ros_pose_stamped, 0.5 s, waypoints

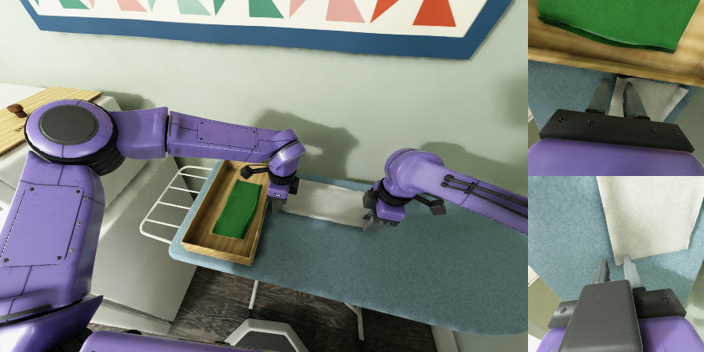R 422 -253 916, 0 0 -100, 99 -15 0, 29. L 458 -1 915, 0 0 -100, 99 -14 0, 29. Base. Camera 129 8 1402, 66 7 -74, 10 -99 0
right_pose: {position: {x: 0.4218, y: -0.2533, z: 0.9160}, orientation: {x: -0.757, y: -0.653, z: 0.002, w: 0.001}}
right_gripper: {position: 0.0288}
left_pose: {position: {x: 0.4578, y: -0.0011, z: 0.9153}, orientation: {x: -0.756, y: -0.654, z: 0.000, w: 0.003}}
left_gripper: {position: 0.0292}
base: {forward: 0.0000, left: 0.0000, turn_left: 0.000}

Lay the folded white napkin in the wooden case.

right_pose: {position: {x: 0.4207, y: -0.2532, z: 0.8895}, orientation: {x: -0.758, y: -0.652, z: 0.001, w: 0.000}}
left_pose: {position: {x: 0.4593, y: -0.0006, z: 0.8886}, orientation: {x: -0.759, y: -0.651, z: 0.003, w: -0.001}}
